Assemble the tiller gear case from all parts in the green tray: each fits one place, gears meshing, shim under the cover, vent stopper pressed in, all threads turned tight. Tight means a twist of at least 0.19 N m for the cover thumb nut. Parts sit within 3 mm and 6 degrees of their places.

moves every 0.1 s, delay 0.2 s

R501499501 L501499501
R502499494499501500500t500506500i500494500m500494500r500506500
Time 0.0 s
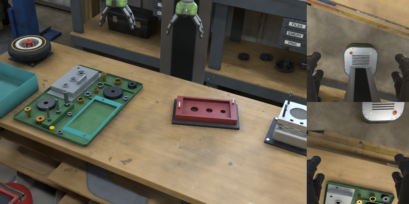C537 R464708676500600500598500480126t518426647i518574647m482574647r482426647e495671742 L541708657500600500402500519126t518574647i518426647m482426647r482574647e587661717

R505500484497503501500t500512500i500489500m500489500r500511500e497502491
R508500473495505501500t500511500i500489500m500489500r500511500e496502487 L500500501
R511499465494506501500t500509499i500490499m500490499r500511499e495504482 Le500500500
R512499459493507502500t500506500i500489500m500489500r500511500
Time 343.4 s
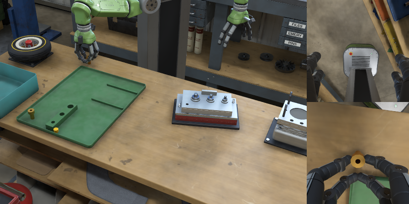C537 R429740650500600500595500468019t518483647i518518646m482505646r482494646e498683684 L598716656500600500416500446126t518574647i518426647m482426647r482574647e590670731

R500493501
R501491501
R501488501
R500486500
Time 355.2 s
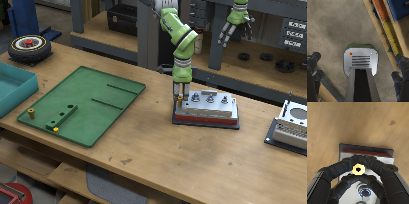C537 R531726557500600500508500600000t519497646i518504645m482506645r482497645e516667633 L598716656500600500416500446126t518574647i518426647m482426647r482574647e590670731

R501498498500562500500
R501498498499562500500
R501497498499562500500
R500498498499562499500
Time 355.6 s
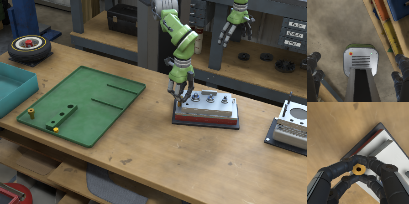C537 R531726557500600500575500566000t519497645i518504645m482506645r482497645e516669633 L598716656500600500416500446126t518574647i518426647m482426647r482574647e590670731

R499498498499561499500
R498498498499562500500
R498498498500562500500
R497498499500562500500
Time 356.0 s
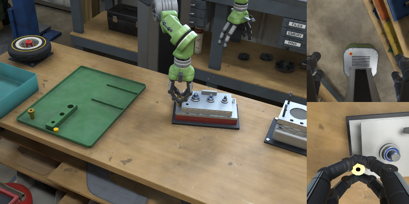C537 R531727558500600500597500474000t519497645i518504645m482506645r482497645e516670633 L599716656500600500416500446126t518574647i518426647m482426647r482574647e590670731

R497498500499562500500
R497498501499562500500
R497498501499558500500t499529480i500461469m500461470r500540468
R499497501500537500500t499521487i500471480m500470480r500530479
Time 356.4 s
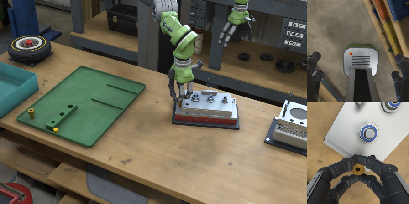C537 R531727558500600501551500414000t519497645i518503645m482506645r482497645e516672633 L599716656500600500416500446126t518574647i518426647m482426647r482574647e590670731

R500498500500515500500t499502496i500493494m500491494r500507494
Rt499489501i500511501m500508501r500490501
Rt499488501i500513501m500510501r500488501
R499497501i500514503
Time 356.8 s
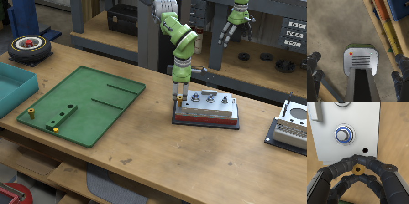C537 R531726558500600500488500401000t519496645i518503645m482506645r482496645e516672633 L599716656500600500416500446126t518574647i518426647m482426647r482574647e590670731

Ri500510502
R501498501500496500500i500503501
R501498501500476500500
R501497501499454500500
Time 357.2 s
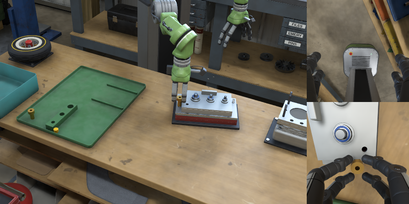C537 R530726558500600500487500401016t518484646i518516646m482515646r482485646e516672633 L598716656500600500416500446126t518574647i518426647m482426647r482574647e590670731

R501498502499442500500i500499500
R501498501500439500500
R500499502500439501500
R500498501500439500500
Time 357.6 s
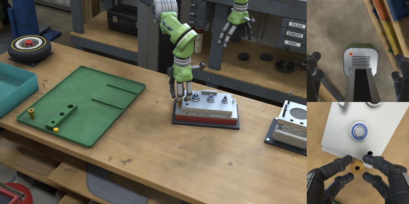C537 R531726557500600500531499405017t518484646i518517647m482516646r482484646e516672633 L598716656500600500416500446126t518574647i518426647m482426647r482574647e590670731

R500499502500439500500
R500499501500439500500
R500500501500439501500
R500499501499439500500
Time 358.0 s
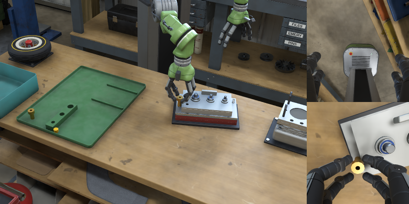C537 R531725557501600500596499473016t518484646i518516647m482516646r482484646e516671633 L598716656500600500416500446126t518574647i518426647m482426647r482574647e590670731

R500499502500439500500
R500498502500439500500
R501499501500439500500
R500499501499439500500
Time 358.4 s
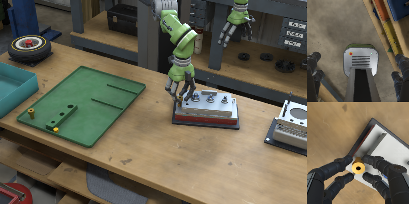C537 R531726558500600500582500557016t518484646i518516647m482516646r482484646e516669633 L598716656500600500416500446126t518574647i518426647m482426647r482574647e590670731

R500499501499439500500
R500499502499439500500
R500499502500439500500
R500498502500439501500
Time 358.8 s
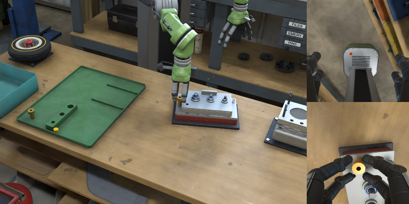C537 R531726557500600500508500600016t518484646i518516647m482516646r482484646e516668633 L598716656500600500416500446126t518574647i518426647m482426647r482574647e590670731

R500498501499439500500
R500499501499439500500
R500499501500439500500
R500499502500439500500
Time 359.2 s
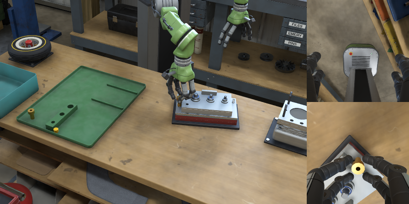C537 R531725558500600500428500570016t518484646i518516647m482516646r482484646e516665634 L598716656500600500416500446126t518574647i518426647m482426647r482574647e590670731

R500499501500439500500
R500499501499439500500
R500499501499439500500
R500500502500443500500t500503500i500497500m500498500r500502500
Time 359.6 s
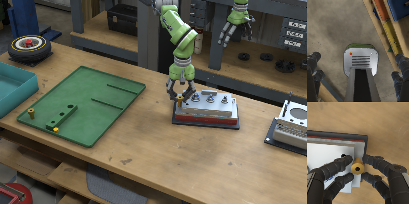C537 R531726558500600500401500489016t518484646i518516647m482516646r482484646e516663633 L598716656500600500416500446126t518574647i518426647m482426647r482574647e590670731

R500500502500464500500t500505500i500495500m500495500r500505500
R500501501500486500500i500495500
Rt500505500i500495500m500495500r500505500
R499499502t500505500i500495500m500495500r500505500
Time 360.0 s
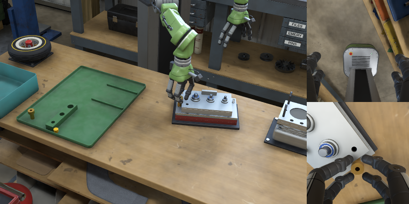C537 R531726557500600500434500425012t518486647i518514647m482515646r482486646e516661634 L598716656500600500416500446126t518574647i518426647m482426647r482574647e590670731

R498499503t500505500i500495500m500495500r500505500
R498499504500504500500t500505500i500495500m500495500r500505500
R499499504500524500500t500501500i500499500m500499500r500501500
R500500504500547500500t500512493i500482490m500483491r500517491
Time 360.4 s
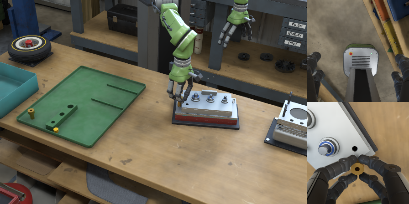C537 R530726558500600500436500423002t518491647i518509647m482509647r482491647e516661634 L598716656500600500416500446126t518574647i518426647m482426647r482574647e590670731

R500500503500559500500t500524485i500466477m500468478r500532478
R500500503500562500500t500532478i500457466m500459467r500541467
R501499504500562500500t499527481i500461469
R502499504500562500500m500460469
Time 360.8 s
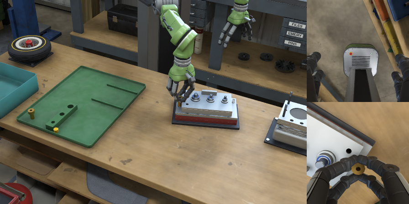C537 R531726558500600500409500458000t519494646i518505646m482506646r482495646e516663634 L599716656500600500416500446126t518574647i518426647m482426647r482574647e590670731

R503499503500562500500r500539469
R503499502500562500500m500461469
R503499502500562500500
R503498501500562499500t500527481
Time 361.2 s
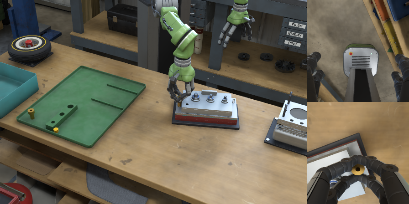C537 R531726558500600499410500543000t519496645i518504645m482505645r482496645e516666634 L598716656500600500416500446126t518574647i518426647m482426647r482574647e590670731

R503499501500562499500
R503499500501562499500
R502499500501561500500
R502498499500562500500i500461468
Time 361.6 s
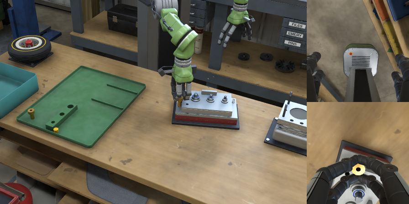C537 R531727558500600499486501599000t519497645i518504645m482505645r482496645e516668634 L598716656500600500416500446126t518574647i518426647m482426647r482574647e590670731

R502498499499562500500
R501498499500562500500
R501498498500562499500
R501498498499561499500t499525483
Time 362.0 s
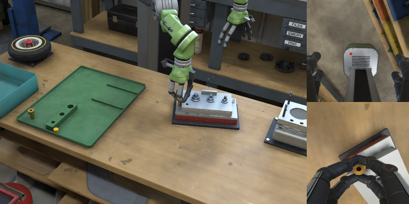C537 R531727557500600500567500574000t520498644i518504646m482505645r482496645e516669633 L598716656500600500416500446126t518574647i518426647m482426647r482574647e590670731

R500498498499561500500i500460467
R499498498500562500500
R498498498500562500500
R498499499499562500500i500459466
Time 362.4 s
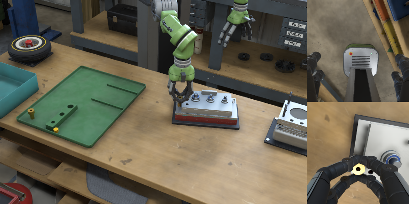C537 R531727557500600500600500507000t520498644i518505646m482505645r482496645e516670633 L598716656500600500416500446126t518574647i518426647m482426647r482574647e590670731

R497499500499562500500
R497498501500562500500
R497498501500562500500
R497498501499558500500i500458466m500461470r500539470
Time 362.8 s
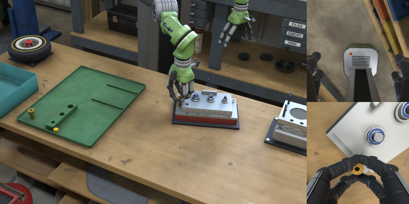C537 R531727557500600500569500428000t520498644i518506647m482505645r482496645e516672633 L599716656500600500416500446126t518574647i518426647m482426647r482574647e590670731

R499498501499538500500t499517489i500468477m500471480r500529480
R500498501500516500500t499500499i500490493m500492495r500508495
R500498501t499488502i500507499m500509501r500491501
Rt499487503i500509500m500511502r500489502
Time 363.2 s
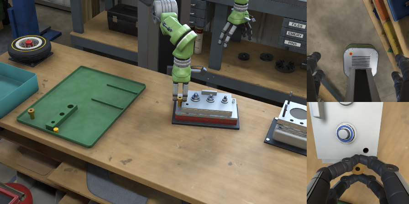C537 R531727558500600500491500400000t520498644i518506647m482505645r482495645e516673633 L599716656500600500416500446126t518574647i518426647m482426647r482574647e590670731

Ri500509501r500490502
Ri500507501
R501499501500496500500i500503500
R501498501500476500500i500501500
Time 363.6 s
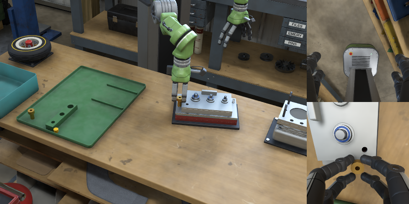C537 R530726558500600500487500401012t519485646i518513646m482514646r482486646e516673633 L598716656500600500416500446126t518574647i518426647m482426647r482574647e590670731

R501497501499453500500
R501497501499441500500
R501498501500439500500
R500499502500439501500
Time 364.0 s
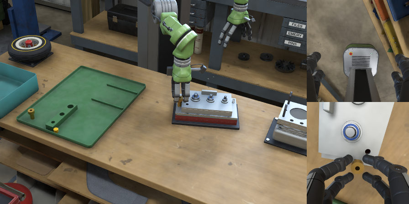C537 R530726558500600500521500402016t519484647i518516646m482516647r482484647e516672633 L598716656500600500416500446126t518574647i518426647m482426647r482574647e590670731

R500499502500440501500
R500499501500439500500
R501499501500439500500
R500499502500439500500
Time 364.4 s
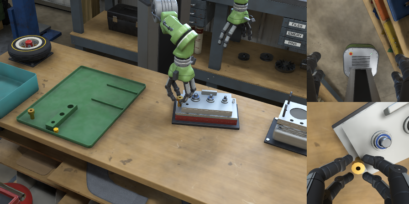C537 R531726558500600500588500453016t519484647i518516646m482516647r482484647e516671633 L598716656500600500416500446126t518574647i518426647m482426647r482574647e590670731

R500498501500439500500
R500498501500439500500
R500499502499439500500
R500499502499439500500
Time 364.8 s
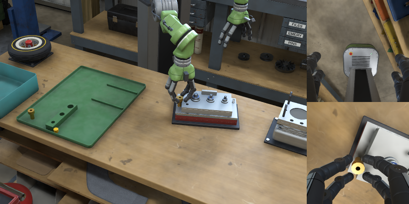C537 R531726557500600500592500538016t519484647i518516646m482516647r482484647e516670633 L598716656500600500416500446126t518574647i518426647m482426647r482574647e590670731

R500499501500439500500
R500499501500439501500
R500499501499439500500
R500499502499439500500
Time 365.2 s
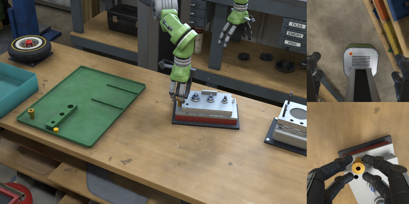C537 R531726557500600500529500596016t519484647i518516646m482516647r482484647e516668633 L598716656500600500416500446126t518574647i518426647m482426647r482574647e590670731

R500499501500439500500
R500499502500439500500
R500499501500440500500
R500499501499439500500
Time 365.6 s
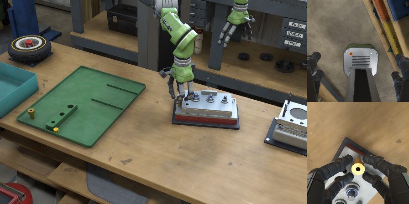C537 R531726557500600500445500584016t519484647i518516646m482516647r482484647e516666633 L598716656500600500416500446126t518574647i518426647m482426647r482574647e590670731

R500498501499439500500
R500499502500439500500
R500499502500439500500
R500499502500439500500
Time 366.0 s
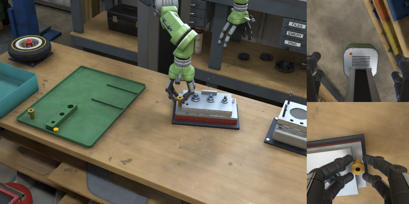C537 R531726557500600500401500512016t519484647i518516646m482516647r482484647e516664634 L598716656500600500416500446126t518574647i518426647m482426647r482574647e590670731

R500499501499443500500t499503500i500498500m500497500r500503500
R500500501499464500500t499506500i500495500m500494500r500505500
R500501501500486500500r500505500
R500501502t500506500i500495500m500494500r500506500
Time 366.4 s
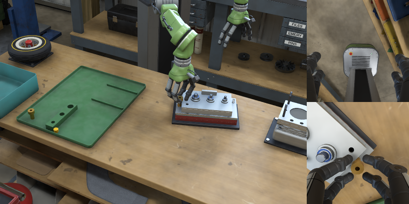C537 R531726558500600500420500439016t519484647i518516646m482516647r482484647e516662634 L598716656500600500416500446126t518574647i518426647m482426647r482574647e590670731

R499500502t500506500i500495500m500494500r500506500
R498499503t500505500i500495500m500494500r500506500
R497499503500504500500t500504500i500495500r500505500
R498499503500524500500t500502499i500499500m500498499r500502499
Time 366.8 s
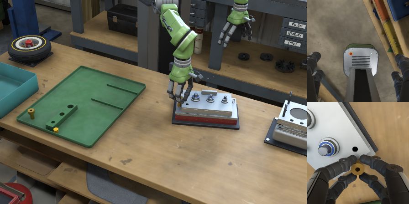C537 R531727558500600500436500423003t518492647i518510647m482509647r482491647e516662634 L598716656500600500416500446126t518574647i518426647m482426647r482574647e590670731

R500500504500547500500t500514493i500483491m500481490r500518490
R500500503500559500500t500526484i500468478m500466477r500533477
R500500503500562500500t500533477i500458467m500457465r500543466
R501499504500562500500t499528479i500462469
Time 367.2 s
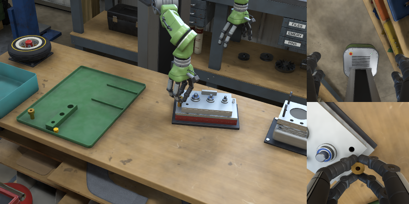C537 R531726558500600500414500448000t519494647i518507646m482506647r482494647e516663635 L599716656500600500416500446126t518574647i518426647m482426647r482574647e590670731

R502499504500562500500i500462470r500541467
R502499503501562500500
R503499502501562500500
R503499502500562500500
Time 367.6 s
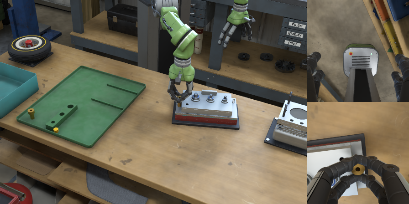C537 R531727558500600499405500532000t519498645i518504645m482504646r482495646e516666635 L598716656500600500416500446126t518574647i518426647m482426647r482574647e590670731

R503499501500562500500
R503498501500562500500
R503498500500562499500
R502499500500562499500
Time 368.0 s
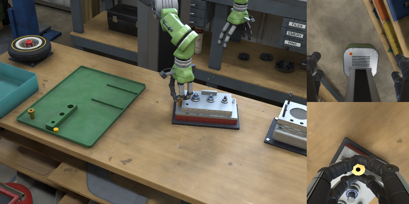C537 R531727558500600500465500594000t519497645i518504644m482504646r482495646e516667634 L598716656500600500416500446126t518574647i518426647m482426647r482574647e590670731

R502498499500562500500
R502498499500562500500i500464472
R502498499500561500500
R501498499500562500500
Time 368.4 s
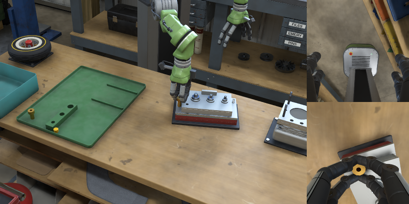C537 R531727557500600500550500587000t519497645i518503644m482504646r482495646e516669633 L598716656500600500416500446126t518574647i518426647m482426647r482574647e590670731

R501498498500562500500t500530479
R500498498499562500500
R500498498499562500500
R499497498499562500500
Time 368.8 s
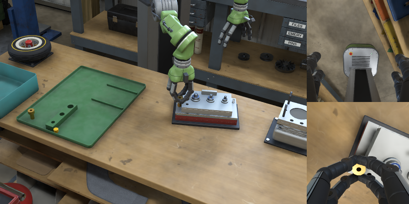C537 R530727557500600501596500528000t519496646i518503644m482504646r482495646e516670632 L598716656500600500416500446126t518574647i518426647m482426647r482574647e590670731

R498497498499562499500
R497498499499562500500
R496498500500562500500
R497498501500562500500
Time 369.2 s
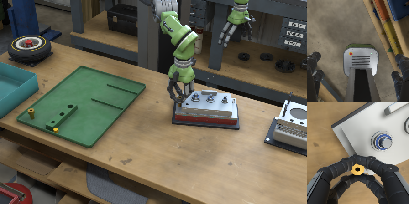C537 R531727557500600500576500436000t519495646i518502643m482504646r482495646e516672633 L599716656500600500416500446126t518574647i518426647m482426647r482574647e590670731

R497498502499558500500i500465473m500459467r500540468
R499497501499538500500t499523485i500474483m500469478r500531479
R500498501t499504495i500496497m500491493r500508494
R500497501500504500500t499490500i500513503m500509500r500491500
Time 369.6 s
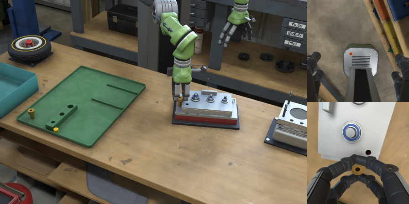C537 R531727558500600500501500400000t519496646i518501643m482504646r482495646e516673633 L599716656500600500416500446126t518574647i518426647m482426647r482574647e590670731

R499497501500501500500t499490500i500515504m500511501r500489501
Ri500515504
Ri500510502m500506501
R501499501500496500500i500503500
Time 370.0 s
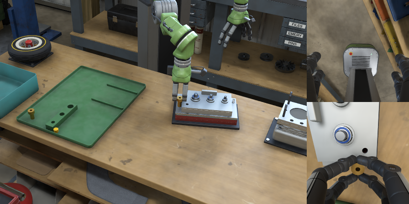C537 R531727558500600500487500401004t518488646i518509645m482510646r482490645e516673633 L598716656500600500416500446126t518574647i518426647m482426647r482574647e590670731

R501499501500476500500
R501498501500453500500i500499500
R501498502500442500500
R501498501499440500500
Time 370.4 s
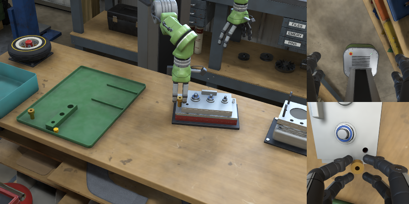C537 R530726557500600500501500400017t518484646i518517646m482516647r482484647e516672633 L598716656500600500416500446126t518574647i518426647m482426647r482574647e590670731

R500498501499439500500
R500499502500439500500
R500499502500439500500
R500499501500439501500
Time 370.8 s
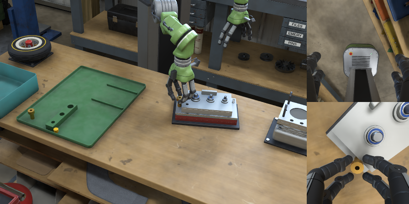C537 R531726557500600499568499427017t518484646i518516647m482516647r482484647e516672633 L598716656500600500416500446126t518574647i518426647m482426647r482574647e590670731

R500499501500439501500
R500499501500439500500
R500499502500439500500
R500498502499439500500
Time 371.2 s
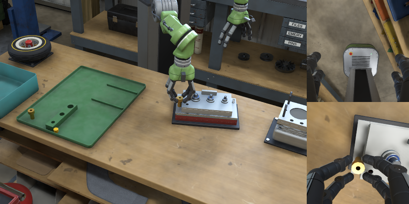C537 R531726557500600500600500506016t518484646i518516647m482516647r482484647e516670633 L598716656500600500416500446126t518574647i518426647m482426647r482574647e590670731

R501499502499439500500
R500499501500439500500
R500498501500439501500
R500498501500439501500
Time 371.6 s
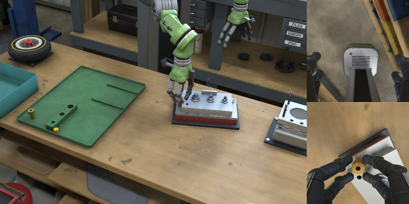C537 R531726558500600500550500587016t518484646i518516647m482516647r482484647e516669634 L598716656500600500416500446126t518574647i518426647m482426647r482574647e590670731

R500500502500439500500
R500499501500439500500
R500499501499439500500
R500498501499439500500
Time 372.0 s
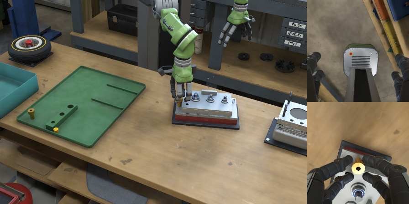C537 R531726557500600500475500597016t518484646i518516647m482516647r482484647e516667633 L598716656500600500416500446126t518574647i518426647m482426647r482574647e590670731

R500499502500439500500
R500499502500439500500
R500499501500439500500
R500499501500439500500
